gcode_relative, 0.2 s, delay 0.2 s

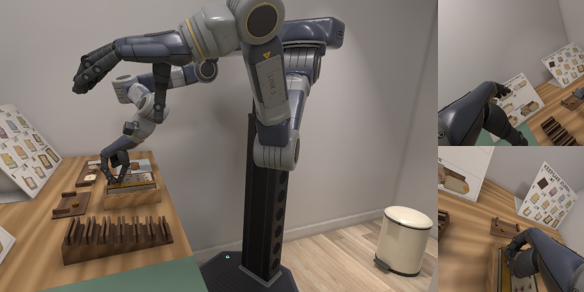R 504 -117 86, 2 1 -100, 64 -77 0, 0, tips 13 40 122, 23 51 124, 6 58 125, -10 43 56, -22 42 51. L 599 179 338, 20 -45 -87, -73 52 -44, 96, tips 15 12 123, 21 -106 124, 4 -106 125, -13 -107 122, -28 -104 102. Base. Camera 781 568 371, -69 -67 -25, -70 71 2

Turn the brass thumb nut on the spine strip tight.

T1 M100 (thumb) -0.5 -2.2 1.5
T1 M100 (index) 0.0 2.0 0.4
T1 M100 (middle) 0.4 1.0 0.0
T1 M100 (ring) 0.1 -1.2 0.3
